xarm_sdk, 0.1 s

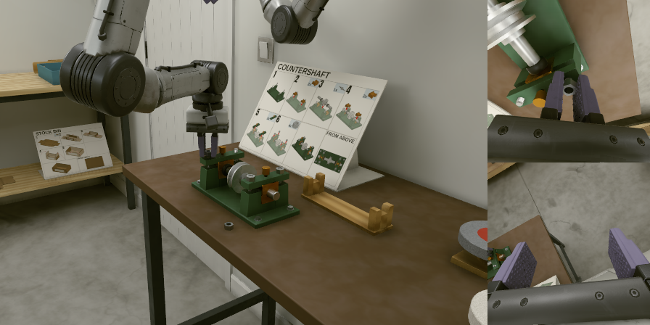R 593 -162 455, 25 72 -64, 94 -34 -1, 94. L 196 85 107, 0 0 -100, 61 79 0, 16. Base. Camera -651 594 437, 76 -55 -34, -58 -81 2
right.set_servo_cartesian([593.0, -161.7, 454.5, -179.1, -50.0, 69.6])
right.set_gripper_position(850)
left.set_servo_cartesian([195.9, 84.7, 107.1, 180.0, 0.1, 142.4])
left.set_gripper_position(146)
base.move(0.0, 0.0, 0.0)

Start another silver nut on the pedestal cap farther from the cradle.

right.set_servo_cartesian([592.8, -162.0, 454.6, -179.1, -50.0, 69.6])
left.set_servo_cartesian([195.4, 84.1, 107.2, 180.0, 0.1, 113.5])
left.set_gripper_position(3)
